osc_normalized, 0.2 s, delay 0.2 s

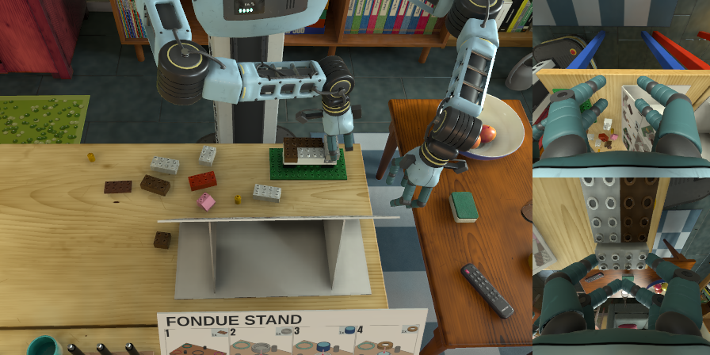R 370 131 86, 4 20 -98, -98 21 0, 56, tips 18 -35 130, 19 37 131, -19 5 123, -19 -5 123. L 541 212 108, -5 -21 -98, 98 -21 0, 39, tips 18 28 131, 19 -28 131, -19 -28 131, -19 28 131. Base. Camera 1024 -238 1001, -54 16 -83, 23 97 4

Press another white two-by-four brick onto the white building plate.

[-0.001, -0.014, -0.012, -0.001, 0.002, 0.014, 0.26, 0.000, 0.000, 0.000, 0.000, 0.000, 0.000, 0.000, 0.000, 0.000, 0.000, 0.000, 0.000, 0.000, 0.000, 0.000, 0.000, 0.000, 0.000, 0.29, 0.000, 0.000, 0.000, 0.000, 0.000, 0.000, 0.000, 0.000, 0.000, 0.000, 0.000, 0.000, 0.000, 0.000, 0.000]
